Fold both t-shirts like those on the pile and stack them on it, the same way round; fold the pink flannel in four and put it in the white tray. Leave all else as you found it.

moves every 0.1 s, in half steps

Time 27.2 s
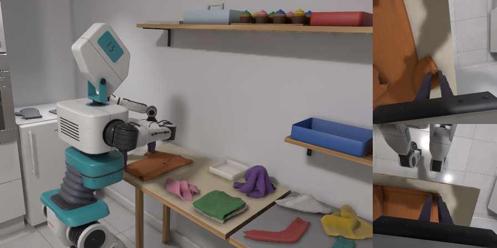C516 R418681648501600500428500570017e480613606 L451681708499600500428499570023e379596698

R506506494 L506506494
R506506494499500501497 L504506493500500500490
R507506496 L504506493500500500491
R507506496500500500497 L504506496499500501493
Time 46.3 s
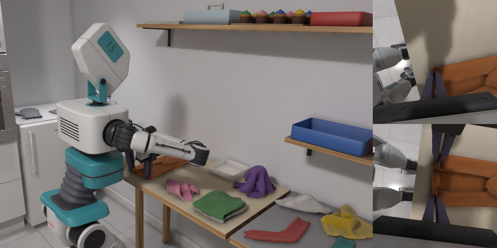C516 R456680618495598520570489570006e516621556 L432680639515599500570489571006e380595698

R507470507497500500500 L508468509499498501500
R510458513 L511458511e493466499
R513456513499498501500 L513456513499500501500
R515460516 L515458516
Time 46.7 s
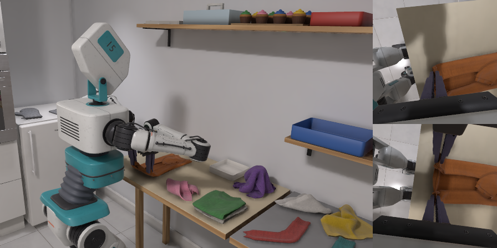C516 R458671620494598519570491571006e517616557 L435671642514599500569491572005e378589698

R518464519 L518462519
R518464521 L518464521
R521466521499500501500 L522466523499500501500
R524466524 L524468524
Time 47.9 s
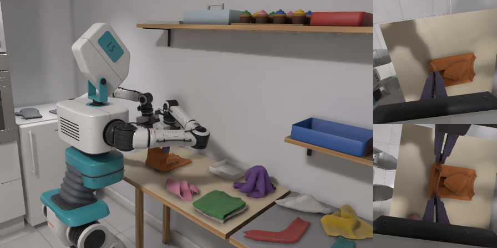C516 R479652642491598516570495571006e516605565 L456652664511599497570495572005e379582697

R542504543 L542504546
R542512546499500501500 L543512544499500501500
R543516547499500501500 L543516547499500501500
R542518546499500501500 L543520547499500501500
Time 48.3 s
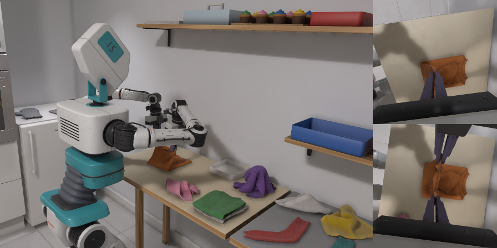C516 R487654651489598514570498571006e514605571 L464654673509600495570498572005e385585695

R539522543499500501500 L542522546499500501500
R536524540499500501500 L538522541499500501500e533514488
R532524536499500501500 L534524537499500501500e531510486
R529524530499500501500 L529524533499500501500
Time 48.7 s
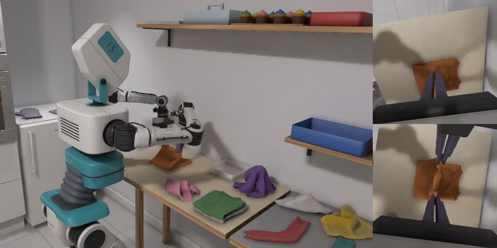C516 R496660661487598512570501572006e511606578 L473660683506600493570501571005e393589692

R525526529499500501500 L527526527499500501500
R522528526497500503500 L524530524499500501500
R521532521497500503500 L521532524497500503500
R520536520497500503500 L520534523497500503500
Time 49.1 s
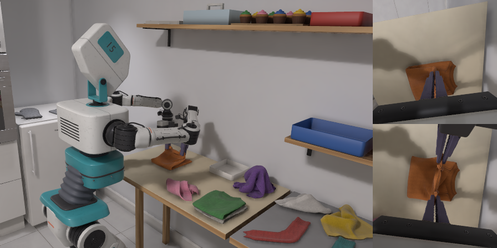C516 R501667666485598509570504572006e506607584 L478667689504599490570504571005e400594689

R517538520497500503500 L518536519497500503500
R514540517 L515540516
R510538513499500501500 L511538514499500501500
R506524506 L507524507499500501500
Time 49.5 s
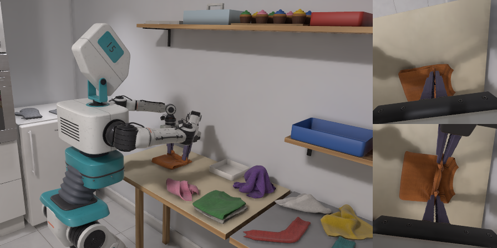C516 R503674669483598508570507572006e502610590 L481674692502599488570507571005e406600684

hold
hold
hold
L499500501
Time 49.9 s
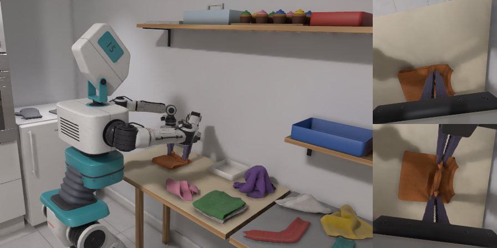C516 R503675669483598508570506571006e501610590 L481675692502599488570507571005e407600684

R500500500500500500510 L499500501500500500510
R501500501501500499505 L501500501503500497505
R501500501504500496516 L501500501506500494516
R501500501506500494500 L501498501506500494500
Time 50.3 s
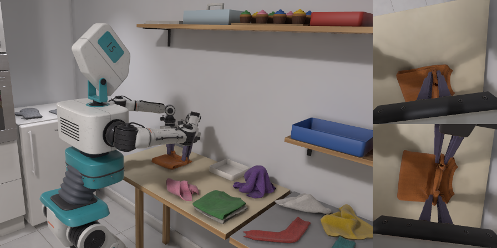C516 R504675669485598510570503572016e502610589 L481675692505599491570503571010e405600685

R501498501507500493517 L501498501506500494516
R503498503507500493500 L504500501507500493500
R503500503506502494500 L503500503507500493500
R506500506507502493500 L504500504507498493500e486490508
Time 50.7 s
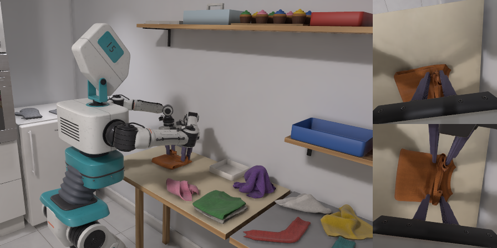C516 R504675670490598514570497571033e505611585 L482675693509599495570497571031e402599688

R507500507509502492500 L506500509509498492500
R508498509510500490500 L508498509510500490500
R510498510510500490500 L510498510510500490500
R513500513510502490500 L513500513509500492500
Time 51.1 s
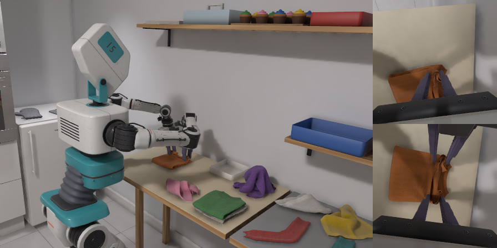C516 R506675672498597522570486570033e507611582 L484675695517598504569486571031e399597690

R514500514509502492500 L514500514509500492500
R517500517507500493500 L515500516509498492500
R518500519507500493500 L518498519506500492500
R521500521507502493500 L521500521506500492500
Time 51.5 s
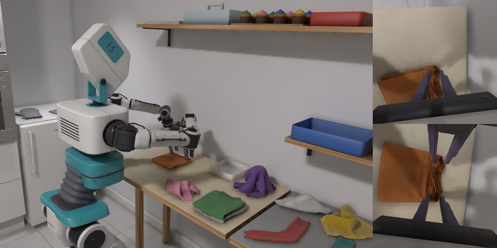C516 R510675676503596527569478569033e507612582 L487674698522597508568478571031e398597690

R521500521507502493500 L522500523507500493500
R518498519507500493500 L520500517506500494500
R513496513506500494500 L514498511506498494500
R503486503e501500499 L501488507501496496500e493486504
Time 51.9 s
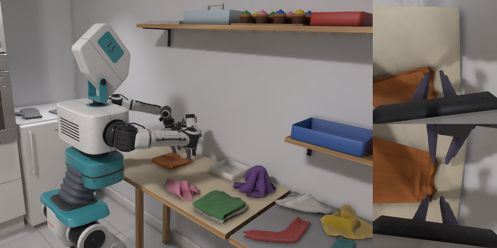C516 R514674679508594532569472567033e507611583 L491674702527595513566472570031e399598689

R493472496499500501500e504482496 L489476503496494499500
R487458487497500503500e509472494 L477464500494494500500
R485450484497500503500 L472456497492494500500
R480456480496500504500 L466454497492494500500
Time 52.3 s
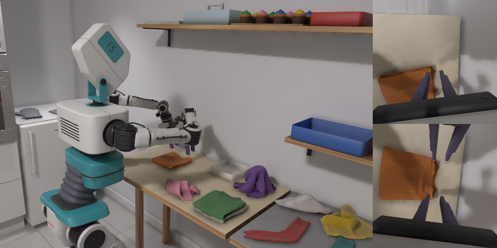C516 R511665677506595530569474567033e508607581 L486666702527596510562475574031e394593692

R476466479496500504500 L463456497493492501500
R473482479496498501500 L459462495493486504500
R473496479494500500503 L455468494491482506503
R469502477493500501500 L449472494491480506500
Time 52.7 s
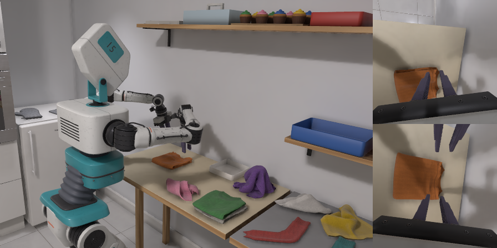C516 R505661672505596527570477568033e510605580 L477658701524597507554481582031e387589695

R465500476493500501500 L443472494491478506504
R459500473493500501500 L435472491491478506500e453478512
R455502474493500501500 L428474489491478506500e446474511
R451502473492500500500 L421476488493478507500e441482511
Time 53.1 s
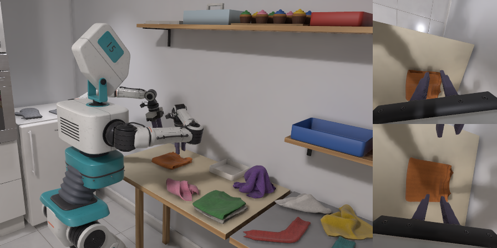C516 R497662667504597523570481569036e510605579 L464652699520598505541486590035e376584698

R447502471492500500503 L417478487491478508503e436488509
R442502470494500500500 L412478485490478507500
R438504468494500500500 L407480485491478506500
R435506465493500501500 L401480485491478506500
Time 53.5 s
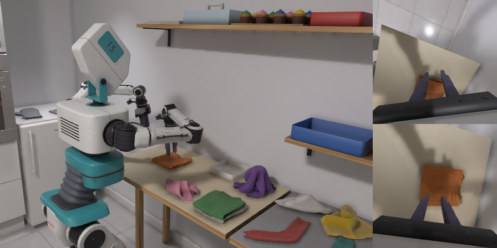C516 R483662659505598517570484570039e510605579 L442647696515599502523494597038e359582700

R438504468493500501500 L404484485493480507500
R462502478 L439492490494488506500
L480498497
hold
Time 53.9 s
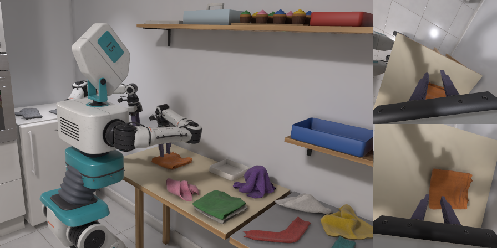C516 R476663656505599515570486570039e509605580 L431645694512599500516498599038e348583699

hold
R491520506497500500503 L500500500
R484538513494500497500
R484542515494500497500
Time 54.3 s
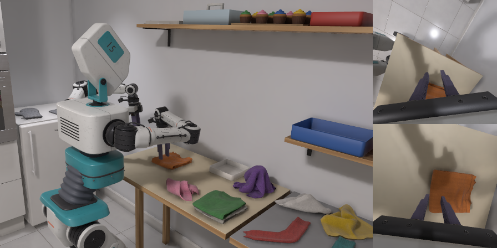C516 R474668657506599512570487571042e507606583 L431645694512599500516498599038e349583699

R486538511494500497500
R489536508496500496500
R493532507496500496500
R497526503
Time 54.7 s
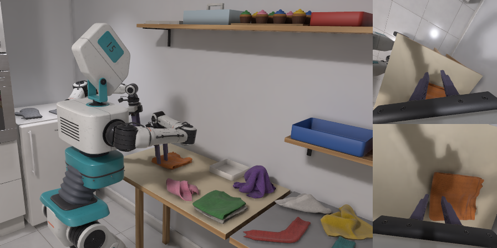C516 R472675659508599509569488571042e503609588 L431645694512599500516498599038e349583699

R499524501
R500522500
R500520500
R501518501
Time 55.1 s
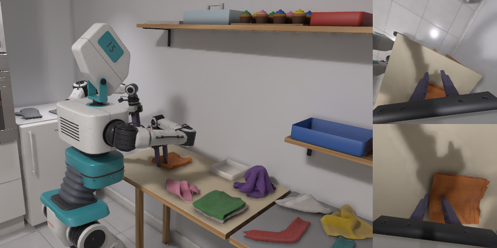C516 R472680659508599509569488571042e503612588 L431645694512599500516498599038e349583699

R501514501
R500510500
hold
hold
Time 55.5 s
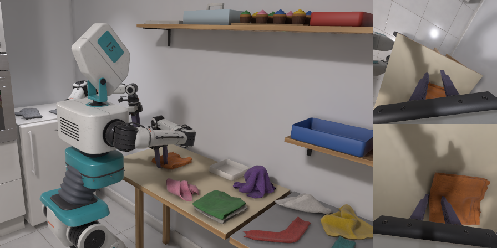C516 R472681659509599509569487571041e503612588 L431645694512599500516498599038e349583699

R503508503499500501496
R504508504499500501491
R504508504
R506508503499500501486
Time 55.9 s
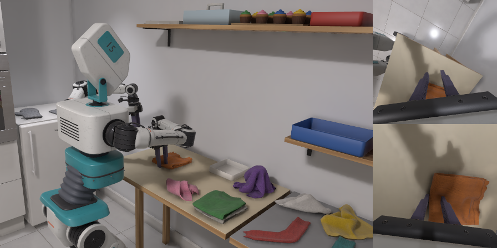C516 R472681660509599509569487571029e503612588 L431645694512599500516498599038e349583699

R506508503
R503510500499500501495
R504510501
R504510501497500500494
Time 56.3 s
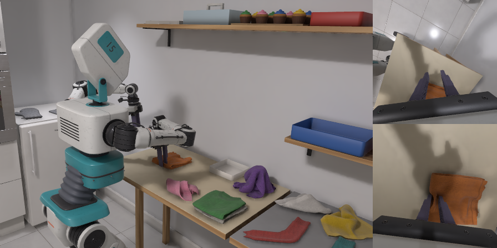C516 R473680661509599510569487571019e503612588 L431645694512599500516498599038e349583699

R506510503
R504510501499500501495
R506510503
R504510501499500501495
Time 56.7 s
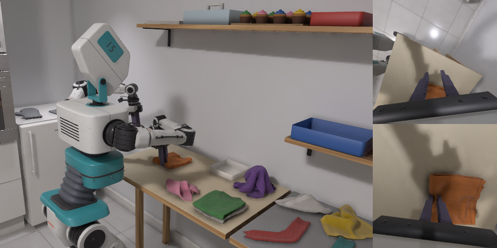C516 R474680662508599510569487571011e502612588 L431645694512599500516498599038e349583699

R506510503
R506512503497500500494
R504512501497500500495
hold
